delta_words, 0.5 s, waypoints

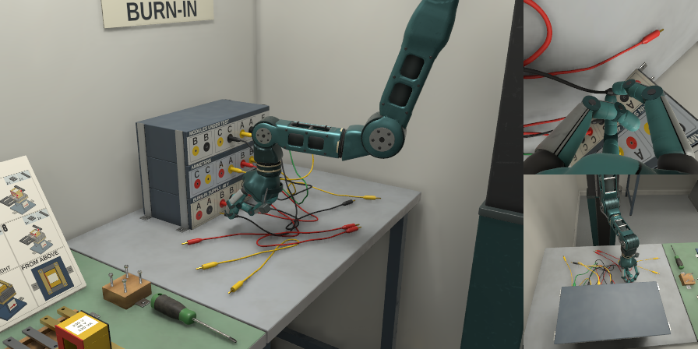R -70 542 1216, -58 78 23, -73 -63 29, 19, tips 0 29 106, 10 6 149, -11 6 150. Base. Camera 1441, 0 34 94, 100 1 0

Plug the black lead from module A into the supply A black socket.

R left 30 down 15 away 42 tipnear 1 cw 14 tipright 1 close 1t500500500i479488485m521488485
